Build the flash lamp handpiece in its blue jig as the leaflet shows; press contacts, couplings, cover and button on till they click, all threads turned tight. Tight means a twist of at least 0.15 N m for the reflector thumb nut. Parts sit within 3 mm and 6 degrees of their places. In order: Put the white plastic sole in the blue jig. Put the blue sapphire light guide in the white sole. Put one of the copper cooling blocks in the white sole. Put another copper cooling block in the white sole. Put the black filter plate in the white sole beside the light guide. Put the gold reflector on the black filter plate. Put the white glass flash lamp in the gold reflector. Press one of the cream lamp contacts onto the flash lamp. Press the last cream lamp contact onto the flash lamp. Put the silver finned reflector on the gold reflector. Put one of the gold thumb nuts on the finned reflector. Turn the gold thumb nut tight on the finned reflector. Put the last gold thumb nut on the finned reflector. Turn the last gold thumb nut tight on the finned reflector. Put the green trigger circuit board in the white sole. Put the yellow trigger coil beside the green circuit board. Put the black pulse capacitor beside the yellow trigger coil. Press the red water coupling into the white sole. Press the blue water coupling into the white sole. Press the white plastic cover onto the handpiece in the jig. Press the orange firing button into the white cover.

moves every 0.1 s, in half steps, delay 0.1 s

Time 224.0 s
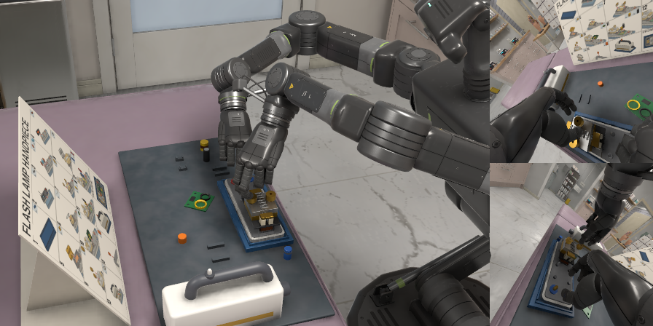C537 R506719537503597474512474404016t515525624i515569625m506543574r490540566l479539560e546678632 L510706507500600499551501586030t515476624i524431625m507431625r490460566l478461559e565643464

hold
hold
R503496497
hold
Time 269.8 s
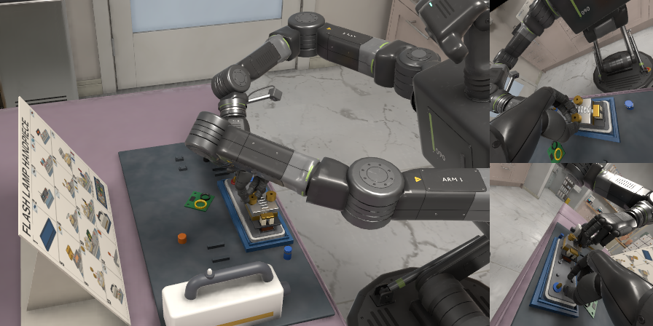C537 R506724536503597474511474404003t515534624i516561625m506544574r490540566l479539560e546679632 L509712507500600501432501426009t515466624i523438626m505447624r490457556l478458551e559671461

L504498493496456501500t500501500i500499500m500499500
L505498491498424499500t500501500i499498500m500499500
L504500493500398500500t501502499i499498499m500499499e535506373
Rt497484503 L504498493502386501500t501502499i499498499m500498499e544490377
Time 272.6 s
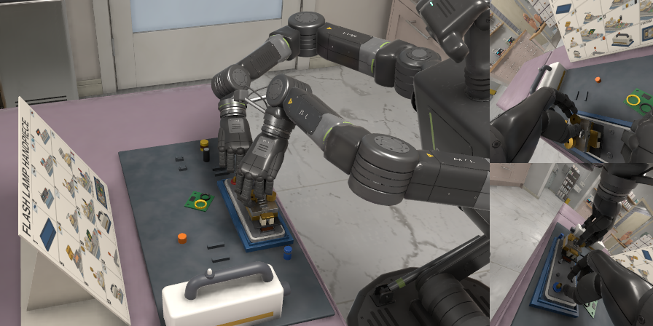C537 R506723536503597474511474404003t515534624i516561625m506544574r490540566l479539560e546679632 L510712506500600500553500585017t515470625i524438625m506439626r490459566l479461559e562656458

L501500498502508501500i500505500m500501499
L502498501502516501500i500501500m500501499
L502498501500550500500t501488498i499504499m500505498r500500499l500500499
L501498498500588500500t502479494i498509496m499510496r500500497l500500497
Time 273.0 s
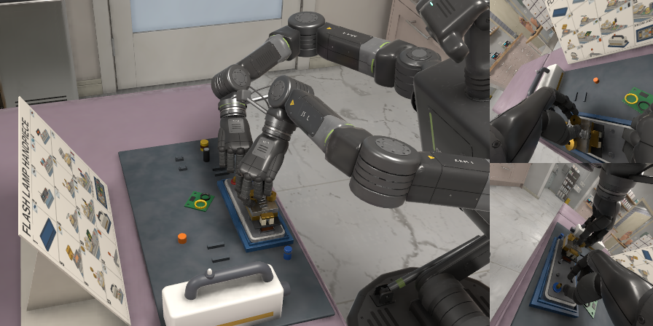C537 R506723536503597474511474404003t515534624i516561625m506544574r490540566l479539560e546679632 L510712506500600501561499579017t515472624i524440626m506441625r490459566l479461559e562656454

L501498498500600500500i498511496m499510496l501500497e523500411
L501498496502594501500t501480493i498512495m499511495r500500497
L501498498500586500500t501477492i498513495r500500497l501499497e524508428
L501498498500582500500t500475491i497514495m500511495
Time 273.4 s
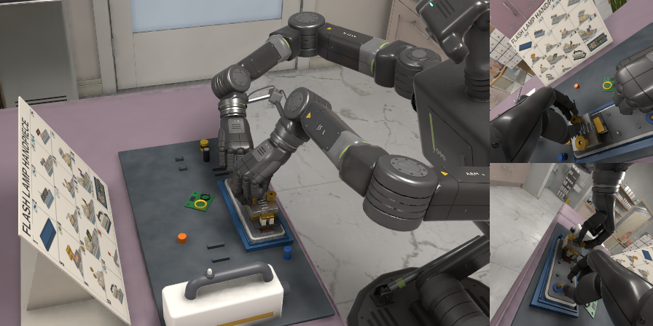C537 R506723536503597474511474404003t515534624i516561625m506544574r490540566l479539560e546679632 L510712506501600500597499526012t517469624i524440625m505444625r490460562l479461556e567657438

L501498498500582500500t500473489i497515494m500512494r500500497
L501498496502582501500r500500497l500500498e523524446
L501498496502580501500t500474490i497516494l500500498
L501498496502580501500r500499498
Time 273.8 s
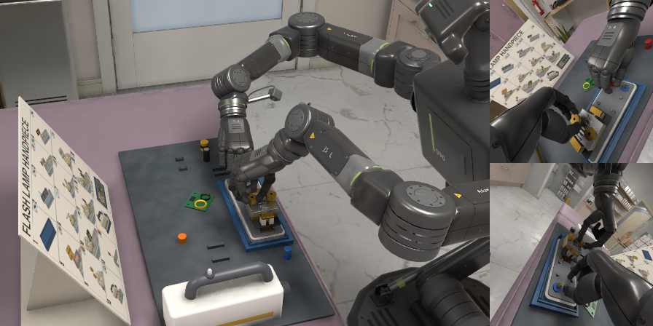C537 R506723536503597474511474404003t515534624i516561625m506544574r490540566l479539560e546679632 L510712506501600499595499470011t517468624i524440626m505443625r490460559l479460553e571661428

L501498496501582498500
L501498496501582498500t499475490m500514493r499499498l500499499
L499498498501582498500
L501498496502580499500
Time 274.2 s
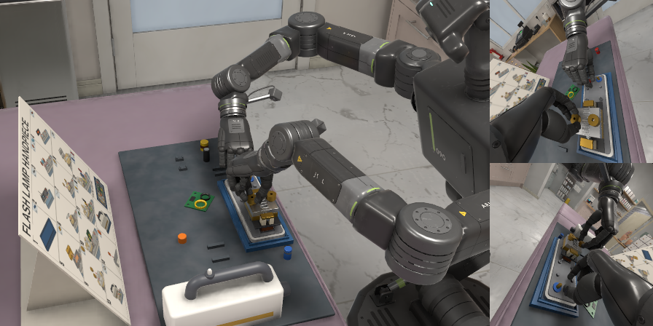C537 R506724536503596474511474404003t515534624i516561625m506544574r490540566l479539560e546679632 L510712506500600499565499424012t517467624i524439626m506443625r490459557l479460552e571669426

L501498496501582498500t498475490r500498499l500499499
L501498496501582498500
L501498498501584498500e469516560
L501500496501582498500
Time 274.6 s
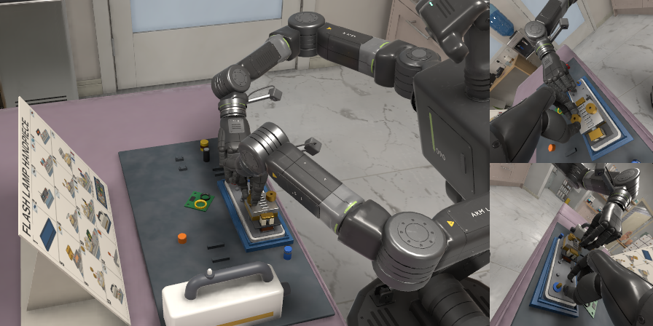C537 R506724536503596474511474404003t515534624i516561625m506544574r490540566l479539560e546679632 L510712506499600499520499402012t517467624i525439626m506442626r490457556l478458551e568675431

L501498496499582498500
L501498496499582498500t497476490
L503500497499582498500e474468601
L503500497498578499500e479454606
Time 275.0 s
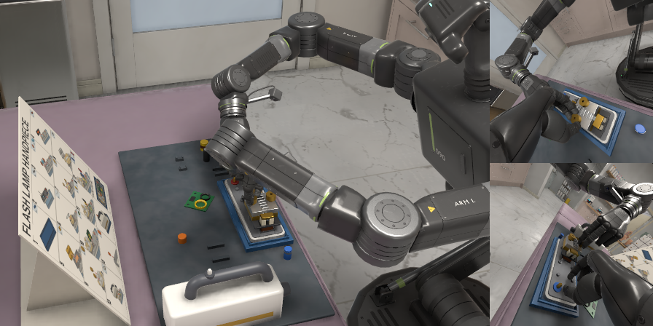C537 R506724536503596474511474404003t515534624i516561625m506544574r490540566l479539560e546679632 L510712507499600500459500409012t517467624i525439626m506442626r490457556l478458551e561674450

L502498494498554499500
L502498494
L502498494
hold
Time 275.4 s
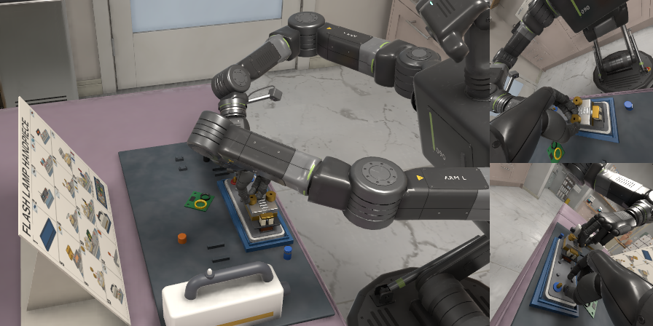C537 R506724536503596474511474404003t515534624i516561625m506544574r490540566l479539560e546679632 L510712507499600501432500426012t515467624i525439626m506442626r490457556l478458551e560670459

hold
L502498499500500500500
hold
hold
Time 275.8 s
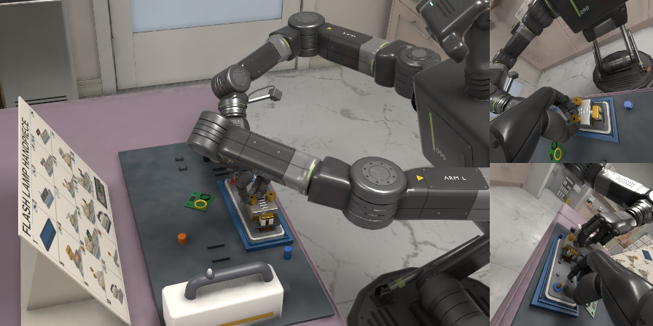C537 R506724536503597474511474404003t515534624i516561625m506544574r490540566l479539560e546679632 L510712507499600501432500426012t515468624i525440626m506442626r490457556l478458551e560670459

hold
L502498499500500500500
hold
hold
hold
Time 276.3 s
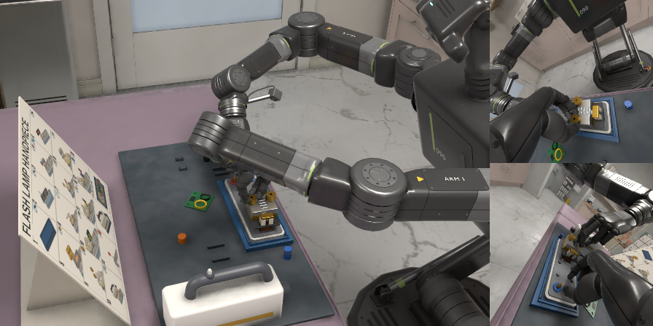C537 R506724536503597474512474404003t515534624i516561625m506544574r490540566l479539560e546679632 L510712507499600502432500427012t514468624i524440626m507442626r490457556l478458551e560670459

L501498498498496499500t500481493i497512495m499512494
L501498496495484496500t500494498i499504498m500504498
L500498494495464496500t500501500i500499500m500499500
L500498494497432497500t500501500i500499500m500499500
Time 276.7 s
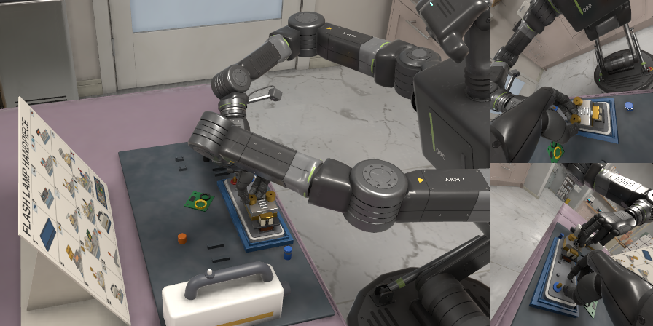C537 R506724536503596474511474404003t515534624i516561625m506544574r490540566l479539560e546679632 L510712506500600500440499420014t514469624i525438626m507440626r490457556l478458551e560670456

L502498494498402499500t500502500i500499500m500499500e531500380
L502498494500386500500t500502500i500498500m500499499
L504498495502382501500t501505500i500494500m500495499r500501501l500501501e547472391
L502498499502390499500t501504500i499495499m500495498r500501502e543452421
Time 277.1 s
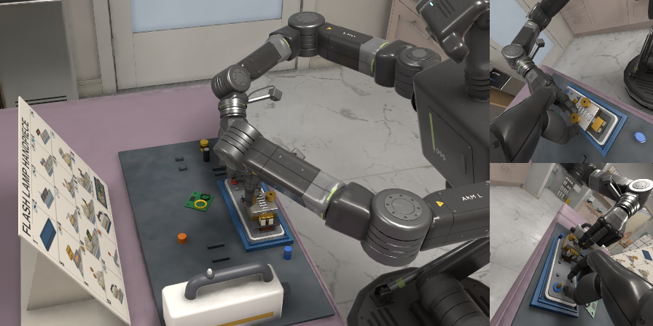C537 R506724536503597474511474404003t515534624i516561625m506544574r490540566l479539560e546679632 L509712506500600498506498400021t514471624i525434626m507436626r490457556l478458551e567668433

L504498499502398499500t501502501r500502506l501502505
L504498501502406499500i499500500m500499500r500501504l501501504e529420477
L504498501502414501500i500501500r500501507
L502496501502418501500i500502500l501502503
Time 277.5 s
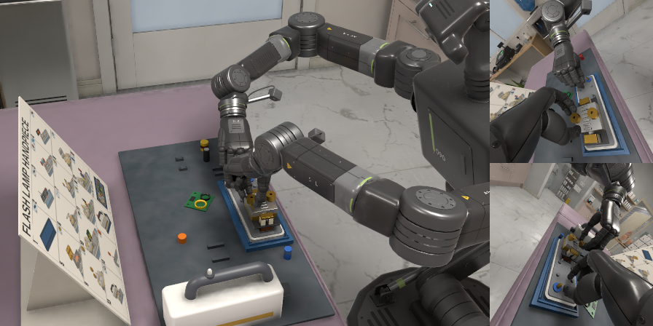C537 R506724536503597474512474404003t515534624i516561625m506544574r490540566l479539560e546679632 L510712506501600499566499425026t515473625i524432626m507433625r490459562l479460555e574653427

L502500501500420500500r500501504l501501503
L502498499500416500500r500500502e499446539
L502498501500416500500r500500501e487476538
L502498501500406500500l500500501
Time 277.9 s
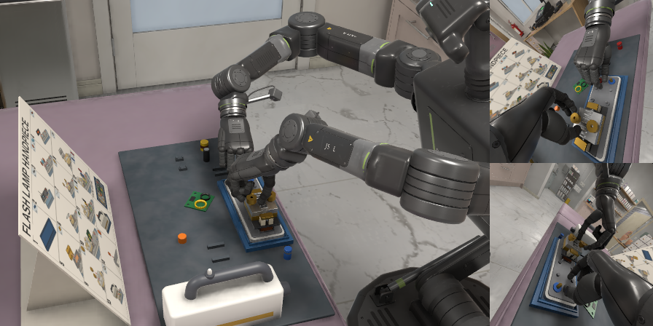C537 R506724536503596474512474404003t515534624i516561625m506544574r490540566l479539560e546679632 L510712506501600500596499472025t515473625i524433625m507433625r490460566l479461558e574642434

L500498500500394500500l500500501
L501498502500386500500
Rt498485503 L499498502500384500500e467506595
L501498502500382500500e458550584
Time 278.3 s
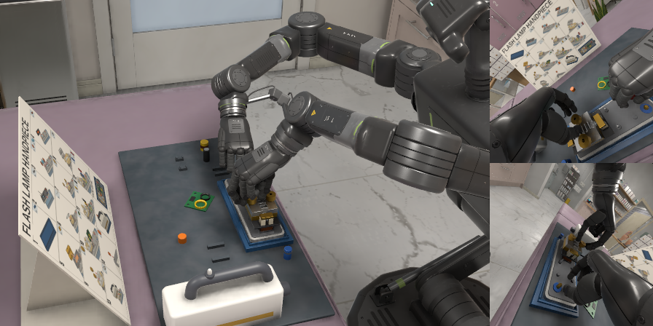C537 R506724536503597474512474404003t515534624i516561625m506544574r490540566l479539560e546679632 L510711506500600501594499535025t515473625i524433625m507433625r490460566l479461559e571639445

L502500501498384499500e451590573
L504500499499420498500e466576549
Rt498484502 L506504500499462498500
hold
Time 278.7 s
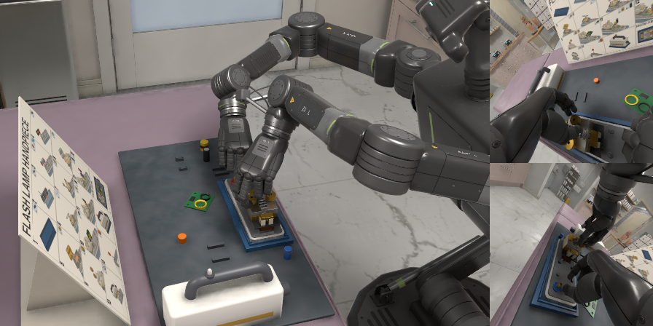C537 R506723536503597474511474404002t515535624i516561625m506544574r490540566l479539560e546679632 L510711506500600501552500585025t515473625i524433625m507433625r490460566l479461559e563652459

hold
Rt498484502
Rt498484502 Lt500494500i500504500m500505500
L502498499501502498500i500505500e497514495
L501498498500504500500t500494500i500505500m500505500e496518493
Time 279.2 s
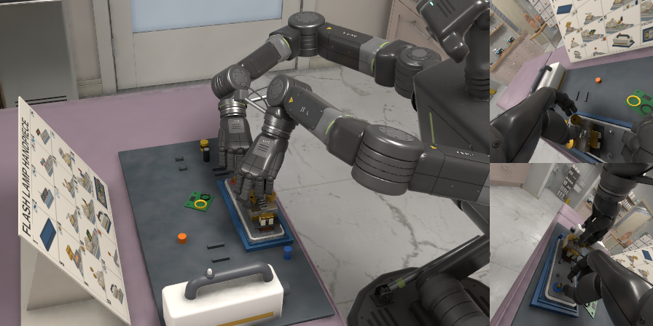C537 R506724536503597474511474404003t515534624i516561625m506544574r490540566l479539560e546679632 L510712506500600500552500585021t515471625i524435625m507435625r490460566l479461559e562653459

L501500498500506500500t500499499i500505500m500505500e496520491
L501500498500506500500i499500500m500505500e498514491
L501498498500510500500i500499500m500505500
L502500499500522500500t500494499i499503499m499501499
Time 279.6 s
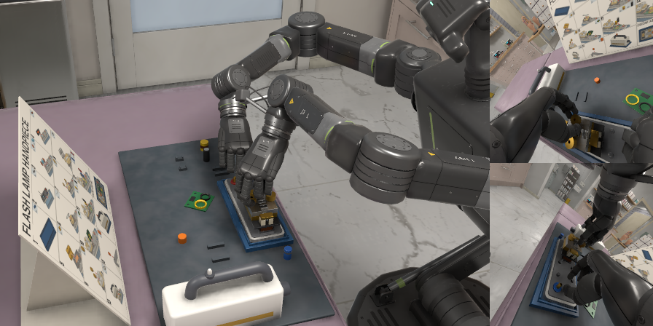C537 R506724536503597474512474404003t515534624i516561625m506544574r490540566l479539560e546679632 L510711506500600500555500584016t515471625i524439626m507440626r490460566l479461559e562655458

L502498499500550500500t501483496i499509498m499505497r500500498l500499499
L501498498502572501500t502479494i499511497m499507496r500500497l501500497
L501498498502584501500m500508496e514524421
L501498498500578500500t501478492i498512496m500509496r500500497l501500497
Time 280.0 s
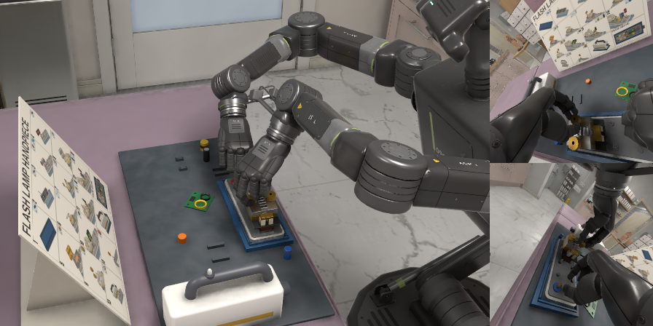C537 R506724536503596474511474404003t515534624i516561625m506544574r490540566l479539560e546679632 L510712506500600500582499558013t516468624i524439626m506442625r490460564l479461557e564657446

L501498498500558500500t501476491i497513495m500510495r500500497
L501498498500540500500t501473489i497514494m499511494l500500498
L501498498500530500500t501474490i497514495r500500497l500500498
L501498498500528500500l500500498
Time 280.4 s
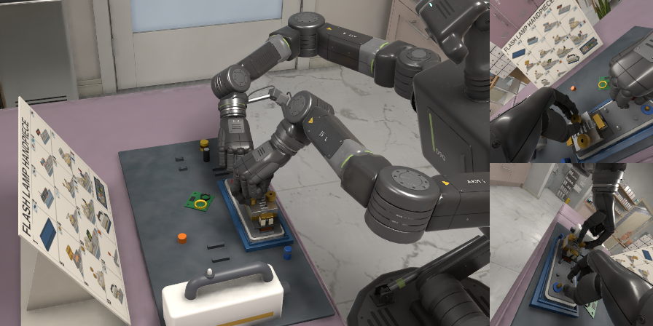C537 R506724536503597474511474404003t515534624i516561625m506544574r490540566l479539560e546679632 L510712506501600500597499523012t516467624i525440625m506442625r490460561l479461554e566660438

L501498498502528501500t501473489i497514495r500499497l500499498
L501498498502536501500i497515494
L501498496500556500500l500499499e517512461
L501498496500574500500r499499498l500499499
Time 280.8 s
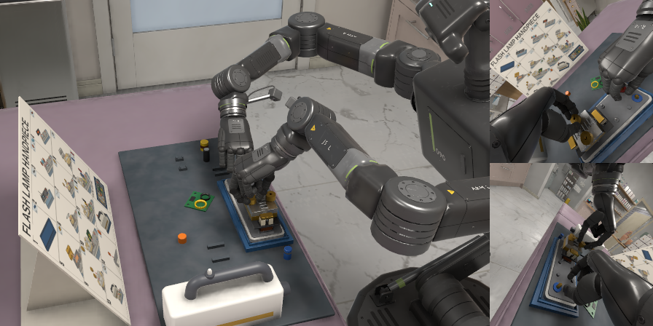C537 R506724536503596474511474404003t515534624i516561625m506544574r490540566l479539560e546679632 L510712506500600500600500500011t516467624i525440625m505442625r491459558l479460552e569662432

L501498496500582500500
Rt498485503 L501498498502584499500e515526467
L501498498501584498500
L501498498502586501500r500498499l500499500
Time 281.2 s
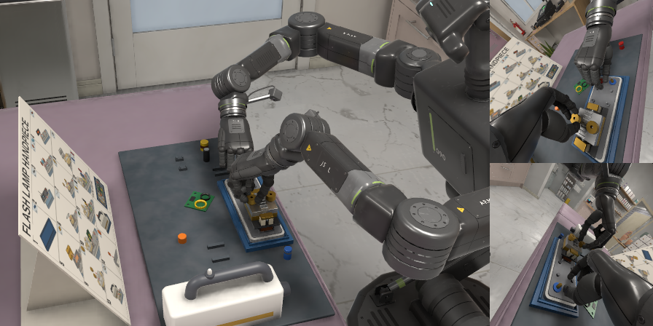C537 R506723536503597474511474404003t515534624i516561625m506544574r490540566l479539560e546679632 L510712506501600499584499446011t516467624i525439625m505442625r490458556l478459551e572666425

L501498498502586501500
L501498498502586501500
L501498498501586498500e478530535
L501498498501588498500
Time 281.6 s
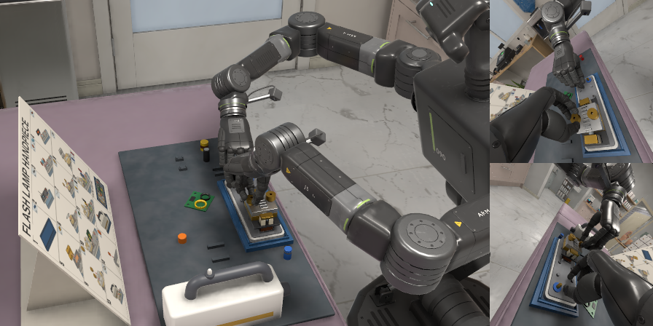C537 R506723536503597474511474404003t515534624i516561625m506544574r490540566l479539560e546679632 L510712506500600499540500409011t516466624i525439626m505442625r490457556l478458551e570674428

L502498499500586500500t500475489i496517493e468508562
Rt498484502 L502498499500586500500
L502498499498586499500t498478491i496516494m501511495
L504498499499586498500t498476490i496518493m501512495e468484599
